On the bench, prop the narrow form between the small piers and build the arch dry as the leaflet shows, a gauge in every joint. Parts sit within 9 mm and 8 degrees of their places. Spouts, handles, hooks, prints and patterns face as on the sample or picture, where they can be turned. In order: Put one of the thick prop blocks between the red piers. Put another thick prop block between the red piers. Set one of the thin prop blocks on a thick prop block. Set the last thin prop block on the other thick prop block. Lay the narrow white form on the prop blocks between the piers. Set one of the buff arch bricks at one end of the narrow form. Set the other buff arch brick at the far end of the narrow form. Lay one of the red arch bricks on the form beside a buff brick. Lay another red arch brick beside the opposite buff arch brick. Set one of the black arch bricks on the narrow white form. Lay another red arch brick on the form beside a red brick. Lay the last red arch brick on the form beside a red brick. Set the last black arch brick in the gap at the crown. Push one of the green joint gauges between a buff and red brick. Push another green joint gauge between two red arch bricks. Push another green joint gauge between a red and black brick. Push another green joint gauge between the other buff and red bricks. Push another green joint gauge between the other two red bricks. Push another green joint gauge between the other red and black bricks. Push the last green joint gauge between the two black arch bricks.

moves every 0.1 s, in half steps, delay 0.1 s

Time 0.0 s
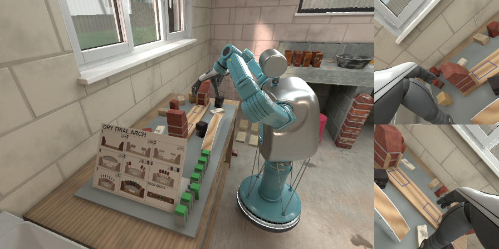C531 R569612559500600500403500525096t515488623i521606624m504606625e615580621 L524592466500600499597500475096t515512623i521394624m504394625e564578397

hold
R500498500
R500496500 L500502500
R502490500e492502499 Le502494498
R502486500e490500500
R500482500e494494499 Le505488495
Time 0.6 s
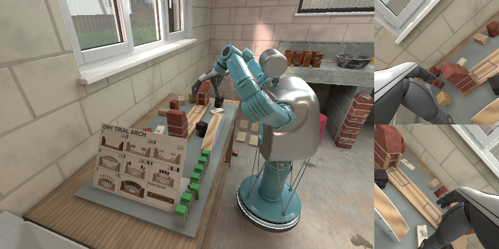C531 R569610559500600500403500525096t515488623i521606624m504606625e614580621 L524592466500600499597500475096t515512623i521394624m504394625e564577397

R500480500e498490498 Le505488495
R500476500e499484496 L498502500e507484493
R502470500e499480496 Le507482493
R502466500e501478496 Le507480493
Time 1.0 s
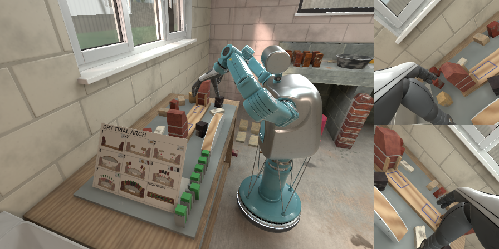C531 R569605559500600500403500525096t515488623i521606624m504606625e614577620 L524592466500600499597500475096t515512623i521394624m504394625e566573395

R500466500e501476496 Le509478492
R500464500e503472495 Le509476492
R500462500e503470495 L500502500e509474492
R500458500500500502500e505468495 Le509472492
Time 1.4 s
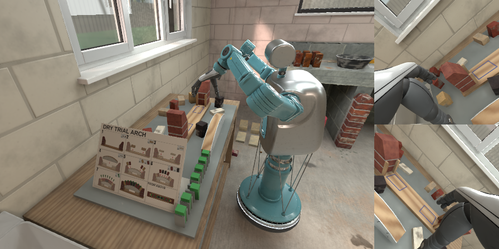C531 R569597559500600500403500525096t515488623i521606624m504606625e614571619 L524592466500600499597500475096t515512623i521394624m504394625e568568394

R500456500e505466495 Le509472492
R500456500e505464495 Le509470492
R500456500e505464495 Le509470494
R498456500e503464493 Le509470494
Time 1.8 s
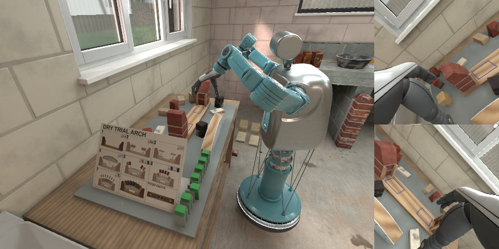C531 R569588559499600500403499525096t515488623i521606624m504606625e615563618 L524592466500600499597500475096t515512623i521394624m504394625e570562392

R498456500e503464493 Le507470495
R500456500e503464493 Le507470495
R500458500e503466495 Le508470497
R500460500e503466495 Le506470497
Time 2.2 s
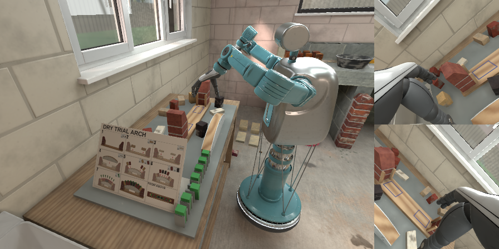C531 R569578559499600500403499525096t515488623i521606624m504606625e616556617 L524592466500600499597500475096t515512623i521394624m504394625e571555391

R498460500e503468495 L500500500e506472497
R500462500e501470496 Le504474497
R500466500e501474496 Le504476499
R500470500e499476496 Le504478499
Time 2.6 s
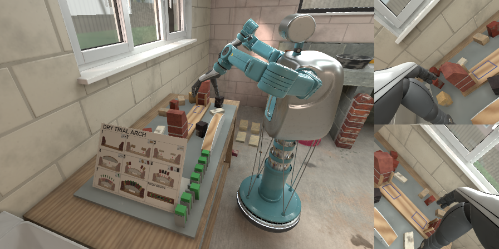C531 R569569559499600500403499525096t515488623i521606624m504606625e617549616 L525592466500600499597500475096t515512623i521394624m504394625e572549391

R498472500500500498500e499480494 Le502480500
R498474500e499482496 L500496500e502482500
R500480500e497486496 Le502486500
R500482500
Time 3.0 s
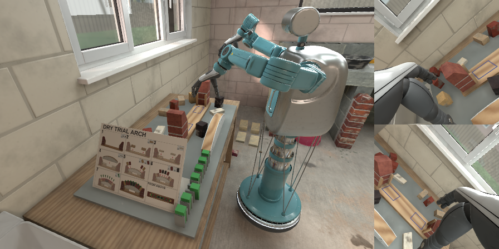C531 R569564559500600500403500525096t515488623i521606624m504606625e616546615 L525592466500600499597500475096t515512623i521394624m504394625e573546391

R500486500e495494497 Le502490500
R500490500e495498497
Re493504497
R500500500
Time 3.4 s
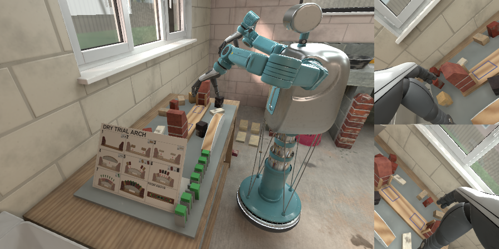C531 R569561559500600500403500525096t515488623i521606624m504606625e615545614 L525592466500600499597500475096t515512623i521394624m504394625e573544391

hold
hold
hold
B501499502
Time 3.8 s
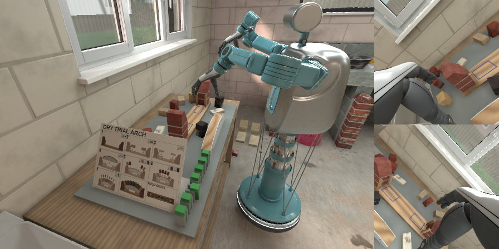C531 R569561559500600500403500525096t515488623i521606624m504606625e615546614 L525592466500600499597500475096t515512623i521394624m504394625e573544391

B508494510
B520487523
B532479536
B542474546
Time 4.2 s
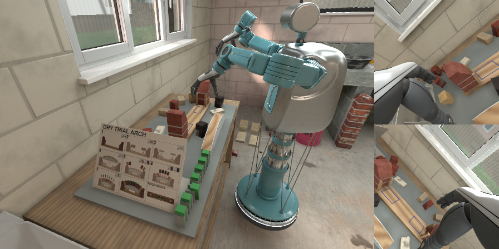C531 R558561560500600500402500518096t515488623i521606624m504606625e601546619 L521592464500600500598500481096t515512623i521394624m504394625e573544392

B547471552
B548470554
B545472552
B539476545
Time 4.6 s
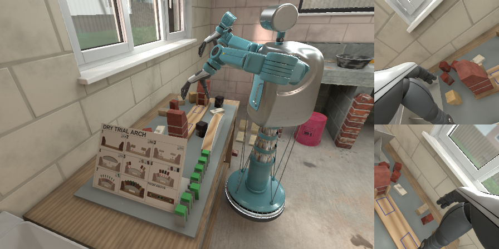C531 R530561561500600500400500502096t515488623i521606624m504606625e563546625 L509592460500600499600500497096t515512623i521394624m504394625e573544397

B530481535
B518488522
B506496508
hold
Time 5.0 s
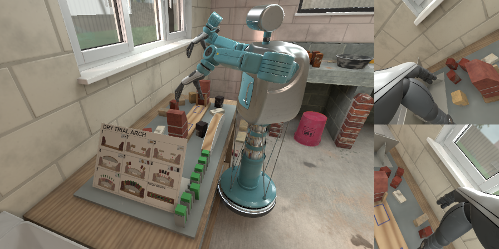C531 R518562559501600500400501494096t515488623i521606624m504606625e546546626 L504592458500600499600500505096t515512623i521394624m504394625e573544400

hold
hold
hold
hold
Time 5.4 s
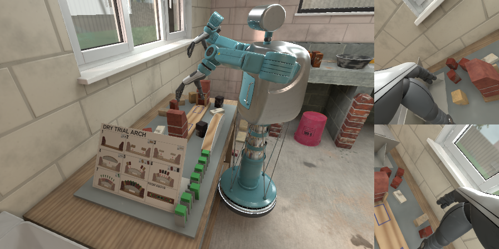C531 R519561559500600500400500495096t515488623i521606624m504606625e547546626 L504592457500600499600500505096t515512623i521394624m504394625e573544399

hold
R496510513t500503501i500497501m500497500e513500516
R489526528t500508501i500492501m500491500
R480542548498500500500t500512501i500489501m500488500
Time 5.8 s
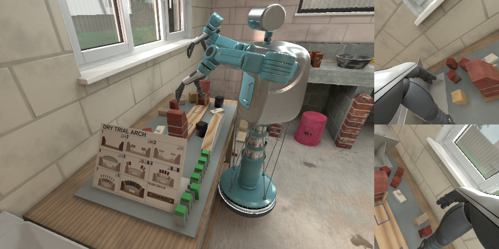C531 R518564562500600500400500495096t515491624i521602625m504603625e549547629 L505592457500600500600500505096t515512623i521394624m504394625e573544399

R474556563496498501500t500511500i500488500m500488500
R472564574496498499500t500504501i500499500m500499500
R470568576496498499500t500517501i500490501m500494500
R468568576494500501500t500504500i500497500m500496500
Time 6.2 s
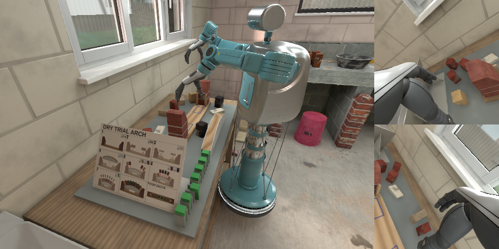C531 R512577576501600497400501493076t515502625i521593626m504594625e561558642 L505592457500600500600500505096t515512623i521394624m504394625e573544399

R468568576494500501500t500512500i500492500
R469568578494498499500t500494499i500503499
R469568578494498499500t500496499i500502499
R468568576494498501500
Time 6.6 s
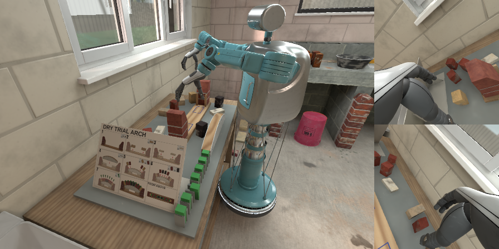C531 R505592593501600492400501492068t515506625i521589625m504590625e576564651 L505592457500600500600500505096t515512623i521394624m504394625e573544399

R468566576492498501500
R470566576492498501500
R471568578494498499500
R469568578494500499500
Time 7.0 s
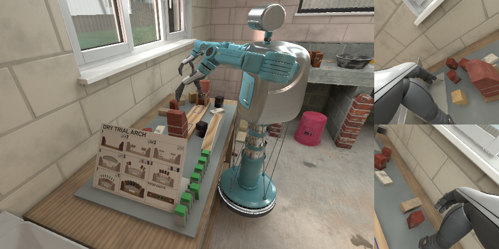C531 R499606609502599487400500490070t515505624i521590625m504590625e585565654 L505592457500600500600500505096t515512623i521394624m504394625e573544399

R468568576492500499500
R468570574494498501500
R470572572494498501500
R473578567494498501500
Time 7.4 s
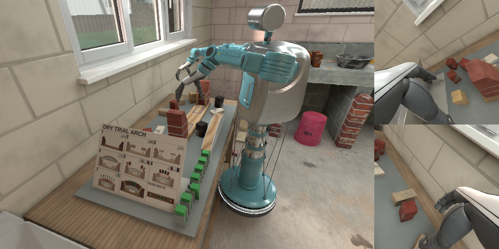C531 R492622625502598481401500489070t515504624i521590625m504590625e585569654 L505592457500600500600500505096t515512623i521394624m504394625e573544399

R474582563494498501500e476522490
R477588555496498501500
R481592546496500501500
R488596535498500498500
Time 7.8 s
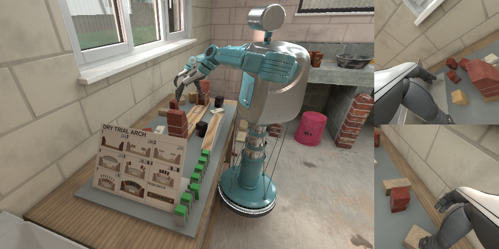C531 R487641637503597477401500488070t515504624i521590625m504590625e579575651 L505592457500600499600500505096t515512623i521394624m504394625e573544399

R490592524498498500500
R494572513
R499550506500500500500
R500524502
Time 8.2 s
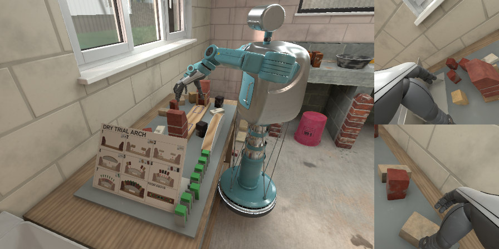C531 R486656640503597475401500488070t515504624i521590625m504590625e573584646 L505592457500600499600500505096t515512623i521394624m504394625e573544399

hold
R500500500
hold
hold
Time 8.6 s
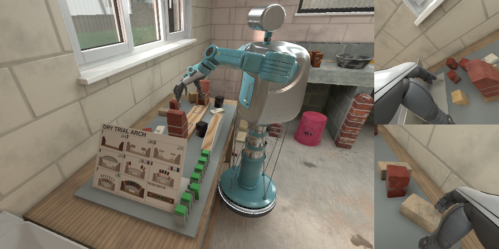C531 R486657640503597475401500488070t515504624i521590625m504590625e573585646 L505592457500600499600500505096t515512623i521394624m504394625e573544399

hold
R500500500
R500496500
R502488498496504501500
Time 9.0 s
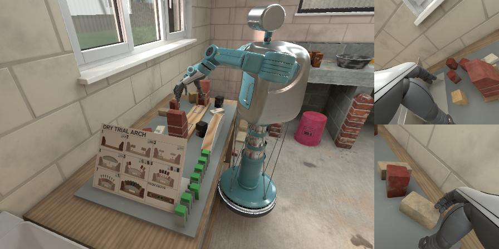C531 R486657640503597476401500488070t515504624i521590625m504590625e573584646 L505592457500600499600500505096t515512623i521394624m504394625e573544399

R503476495494506499500
R507466493489510498500
R507462493488512498500
R505466493490512500500
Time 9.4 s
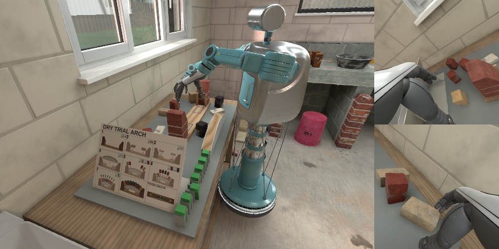C531 R487651639502595469400500495070t515504624i521590625m504590625e577581649 L505592457500600499600500505096t515512623i521394624m504394625e573544399

R503474495494508501500
hold
R500496498498500500500
hold
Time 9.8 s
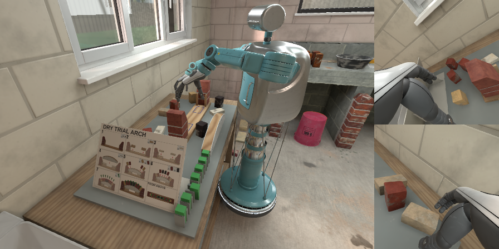C531 R487647638500594466400500498070t515504624i521590625m504590625e578579650 L505592457500600499600500505096t515512623i521394624m504394625e573544399

hold
B499498502
B494489514
B488476531
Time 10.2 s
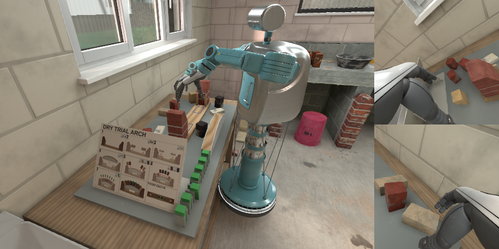C531 R486647637501594466400500496070t515504624i521590625m504590625e577579651 L506592457500600500600500506096t515512623i521394624m504394625e576544401

B484463546
B482457553
B483460550
B487471537
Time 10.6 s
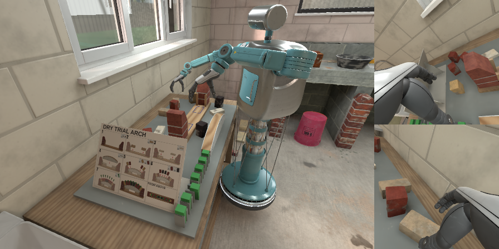C531 R477647634506594466402500481070t515504624i521590625m504590625e564579661 L524592459500600499598500521096t515512623i521394624m504394625e601544413

B493486519
hold
hold
hold
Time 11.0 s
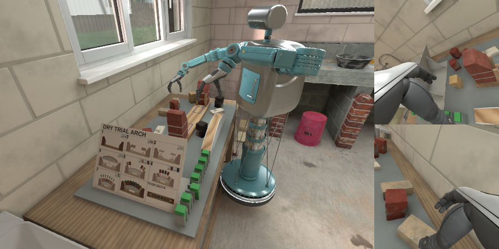C531 R474647632507594467402500478070t515504624i521590625m504590625e561579662 L528592459500600500597500525096t515512623i521394624m504394625e607544416

hold
hold
hold
R500500500
